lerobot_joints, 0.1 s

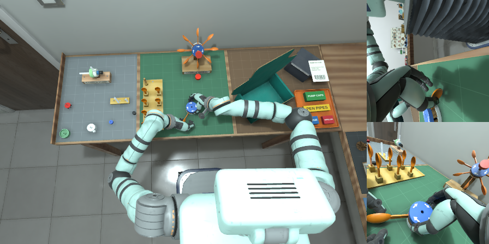R joints 74 30 -74 95 58 -59 94, 499 86 30, -13 37 -92, 94 34 0, 49, tips 17 6 105, 17 69 105, 3 66 105. L joints 23 38 -18 118 103 -89 -65, 422 123 29, 51 -29 -81, 51 86 2, 24, tips 12 -19 103, 18 -56 105, 2 -55 105. Torso joints 225. Base. Camera 161 147 967, 27 -1 -96, -5 -100 0
{"right_j1.pos": 73.8, "right_j2.pos": 30.1, "right_j3.pos": -74.0, "right_j4.pos": 95.4, "right_j5.pos": 57.9, "right_j6.pos": -58.9, "right_j7.pos": 94.2, "right_grip.pos": 61, "right_thumb_x.pos": 16.9, "right_thumb_y.pos": 5.9, "right_thumb_z.pos": 104.6, "right_index_x.pos": 16.6, "right_index_y.pos": 68.6, "right_index_z.pos": 105.2, "right_middle_x.pos": 3.0, "right_middle_y.pos": 66.1, "right_middle_z.pos": 105.4, "left_j1.pos": 22.9, "left_j2.pos": 38.2, "left_j3.pos": -17.7, "left_j4.pos": 118.1, "left_j5.pos": 102.7, "left_j6.pos": -89.4, "left_j7.pos": -65.0, "left_grip.pos": 30, "left_thumb_x.pos": 12.2, "left_thumb_y.pos": -18.8, "left_thumb_z.pos": 103.5, "left_index_x.pos": 17.7, "left_index_y.pos": -56.4, "left_index_z.pos": 105.1, "left_middle_x.pos": 1.7, "left_middle_y.pos": -55.2, "left_middle_z.pos": 104.6, "t1.pos": 224.7, "forward.pos": 0.0, "left.pos": 0.0, "turn_left.pos": 0.0}

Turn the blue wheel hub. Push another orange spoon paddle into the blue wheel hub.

{"right_j1.pos": 73.9, "right_j2.pos": 30.0, "right_j3.pos": -74.0, "right_j4.pos": 95.3, "right_j5.pos": 58.0, "right_j6.pos": -58.9, "right_j7.pos": 94.3, "right_grip.pos": 42, "right_thumb_x.pos": 15.5, "right_thumb_y.pos": 18.8, "right_thumb_z.pos": 103.6, "right_index_x.pos": 16.2, "right_index_y.pos": 60.3, "right_index_z.pos": 104.2, "right_middle_x.pos": 3.3, "right_middle_y.pos": 62.4, "right_middle_z.pos": 105.0, "left_j1.pos": 21.3, "left_j2.pos": 41.0, "left_j3.pos": -13.8, "left_j4.pos": 120.0, "left_j5.pos": 107.4, "left_j6.pos": -88.8, "left_j7.pos": -58.3, "left_grip.pos": 28, "left_thumb_x.pos": 12.8, "left_thumb_y.pos": -21.6, "left_thumb_z.pos": 104.5, "left_index_x.pos": 17.8, "left_index_y.pos": -56.9, "left_index_z.pos": 104.9, "left_middle_x.pos": 3.2, "left_middle_y.pos": -56.1, "left_middle_z.pos": 105.2, "t1.pos": 224.7, "forward.pos": -0.1, "left.pos": 0.0, "turn_left.pos": 0.0}
